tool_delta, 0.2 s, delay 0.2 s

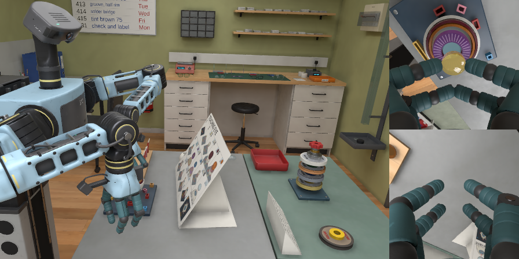R -151 439 579, 0 100 0, -64 0 77, 24, tips 19 -20 132, 19 20 131, -19 20 131, -19 -20 131. L -212 521 937, 1 100 -1, 89 -1 -46, 21, tips 19 18 109, 19 -19 108, -19 -6 108, -19 7 108. Base. Camera 638, 1 34 94, 100 -3 0

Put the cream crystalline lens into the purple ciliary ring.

R500499500500500500499t500500500i500500500m500500500r500499500 L502498504501500500485t500498498i500503498m500502498r500498498 B500500500
